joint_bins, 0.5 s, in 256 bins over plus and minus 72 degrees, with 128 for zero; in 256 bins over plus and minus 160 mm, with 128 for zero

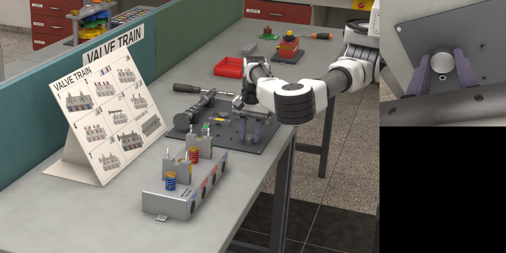R joints -74 86 99 140 -81 -86 25, 547 17 889, 0 -1 -100, 100 -3 0, 32. Torso joints 684. Base. Camera 146 1753 1671, 30 -87 -39, -94 -34 3

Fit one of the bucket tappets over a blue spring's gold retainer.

127 130 123 129 123 126 129 1 128 128 128 128
